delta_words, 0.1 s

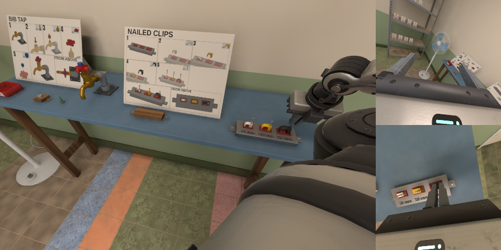R 343 353 377, 10 93 35, 96 0 -28, 5. L -566 6 -183, -71 7 71, 68 -23 70, 110. Head -40 44. Camera 430, 0 70 71, 100 0 0

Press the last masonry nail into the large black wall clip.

R down 5 close 5 L right 0 tipaway 0
